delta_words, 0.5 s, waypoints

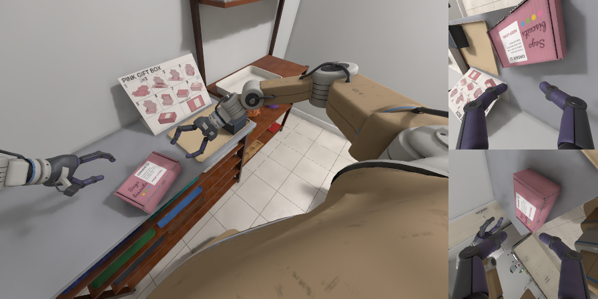R -152 422 336, -78 52 -34, 61 75 -26, 56, tips 0 -36 146, 0 36 147. L -395 430 256, 22 82 53, -57 55 -61, 56, tips 0 36 146, 0 -36 146. Base. Head -32 52. Camera 599, 0 79 62, 100 0 0

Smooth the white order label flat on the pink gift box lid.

done
